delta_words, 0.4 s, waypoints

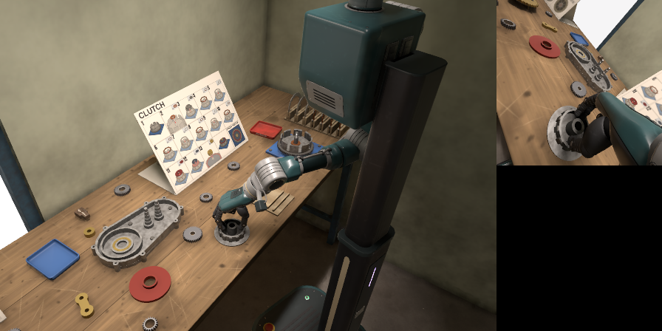R -33 828 788, 0 100 0, -100 0 9, 38, tips 15 20 124, 23 73 125, 6 73 125, -10 40 66, -22 39 60. Base. Camera 861, 1 61 79, 100 -2 0

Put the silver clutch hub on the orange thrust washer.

R down 1 tipaway 0 close 10t500505500i500496500m500494500r500500499l500500500
